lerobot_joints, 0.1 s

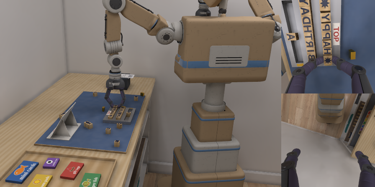R joints 149 -13 -120 77 -59 65 92, 346 -12 351, 0 0 -100, 0 100 0, 126, tips 0 -74 146, 0 74 147. L joints 18 127 -107 132 -3 -7 -25, -16 527 44, 0 -1 -100, 26 97 -1, 15, tips 0 16 146, 0 -16 146. Torso joints 493. Base. Camera -1419 588 629, 93 -12 -35, -12 -99 2
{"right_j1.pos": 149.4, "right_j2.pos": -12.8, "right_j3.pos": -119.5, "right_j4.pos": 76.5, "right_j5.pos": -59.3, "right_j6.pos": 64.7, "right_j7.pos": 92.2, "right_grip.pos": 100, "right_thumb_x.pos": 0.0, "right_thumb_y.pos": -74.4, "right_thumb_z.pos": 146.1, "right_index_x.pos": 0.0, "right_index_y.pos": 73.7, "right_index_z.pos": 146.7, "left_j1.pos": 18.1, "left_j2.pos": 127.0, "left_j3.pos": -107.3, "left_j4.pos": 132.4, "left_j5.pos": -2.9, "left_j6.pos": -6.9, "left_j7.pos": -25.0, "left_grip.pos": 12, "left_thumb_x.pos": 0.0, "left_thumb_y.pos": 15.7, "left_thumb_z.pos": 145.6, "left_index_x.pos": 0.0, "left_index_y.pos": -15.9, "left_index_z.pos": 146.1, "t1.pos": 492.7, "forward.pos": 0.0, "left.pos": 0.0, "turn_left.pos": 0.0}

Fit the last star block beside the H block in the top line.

{"right_j1.pos": 149.4, "right_j2.pos": -12.8, "right_j3.pos": -119.5, "right_j4.pos": 76.5, "right_j5.pos": -59.3, "right_j6.pos": 64.7, "right_j7.pos": 92.2, "right_grip.pos": 100, "right_thumb_x.pos": 0.0, "right_thumb_y.pos": -74.4, "right_thumb_z.pos": 146.1, "right_index_x.pos": 0.0, "right_index_y.pos": 73.6, "right_index_z.pos": 146.8, "left_j1.pos": 18.4, "left_j2.pos": 127.0, "left_j3.pos": -108.7, "left_j4.pos": 132.0, "left_j5.pos": -2.0, "left_j6.pos": -6.7, "left_j7.pos": -25.9, "left_grip.pos": 0, "left_thumb_x.pos": 0.0, "left_thumb_y.pos": 7.9, "left_thumb_z.pos": 142.7, "left_index_x.pos": 0.0, "left_index_y.pos": -4.3, "left_index_z.pos": 141.8, "t1.pos": 492.7, "forward.pos": 0.2, "left.pos": 0.0, "turn_left.pos": 0.0}
